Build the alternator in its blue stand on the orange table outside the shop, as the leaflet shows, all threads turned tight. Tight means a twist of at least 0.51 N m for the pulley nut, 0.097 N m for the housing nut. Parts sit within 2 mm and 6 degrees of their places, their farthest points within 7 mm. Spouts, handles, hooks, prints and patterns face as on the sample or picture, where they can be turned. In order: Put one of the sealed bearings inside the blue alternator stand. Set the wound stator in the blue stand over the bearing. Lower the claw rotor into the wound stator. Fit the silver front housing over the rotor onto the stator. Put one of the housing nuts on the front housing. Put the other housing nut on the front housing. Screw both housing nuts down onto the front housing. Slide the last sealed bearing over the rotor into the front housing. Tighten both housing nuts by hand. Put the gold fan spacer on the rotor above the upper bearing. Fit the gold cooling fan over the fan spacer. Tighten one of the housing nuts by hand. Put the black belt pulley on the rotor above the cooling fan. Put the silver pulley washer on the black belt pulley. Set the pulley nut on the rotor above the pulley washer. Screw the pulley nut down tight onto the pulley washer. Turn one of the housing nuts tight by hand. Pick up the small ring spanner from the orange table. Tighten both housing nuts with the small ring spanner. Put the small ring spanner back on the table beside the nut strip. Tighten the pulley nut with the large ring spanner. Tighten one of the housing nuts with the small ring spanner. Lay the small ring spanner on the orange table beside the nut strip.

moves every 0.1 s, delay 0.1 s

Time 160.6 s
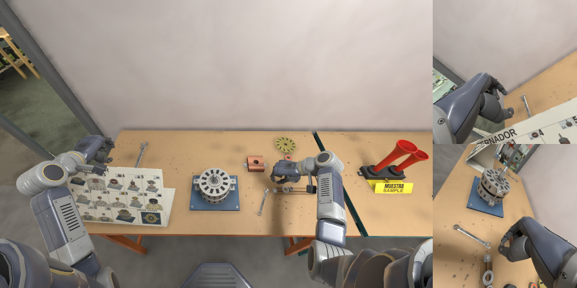C550 R565673341498600502409497540000t515537624i516558625m506545563r490543556l478542551e572630260 L404627345500592540500540408020t515478625i515429625m506456574r490460566l479461560e432633244 E500550

R449481499500483501500
R449481499500483501500
R450481499500482500500
R452482498500481500500
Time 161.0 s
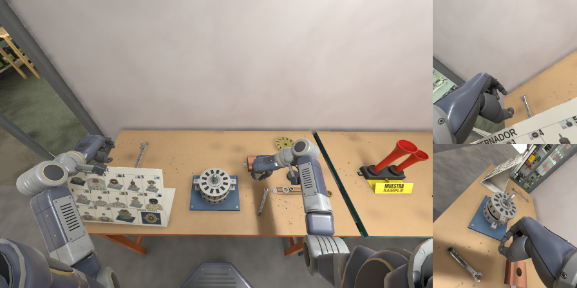C550 R543665340497600501401497515000t515537624i516558625m506545563r490543556l478542551e570629264 L404627345500592540500540408020t515478625i515429625m506456574r490460566l479461560e432633244 E500550

R457484498500481501500
R463489498500483501500
R469497498500487500500
R475506499500492500500
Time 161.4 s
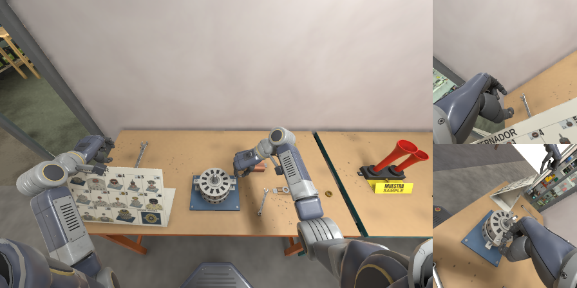C550 R525660340497600500401497488000t515537624i516558625m506545563r490543556l478542551e568626274 L404627345500592540500540408020t515478625i515429625m506456574r490460566l479461560e432633244 E500550

R486514499
R496518499
R500512498
hold
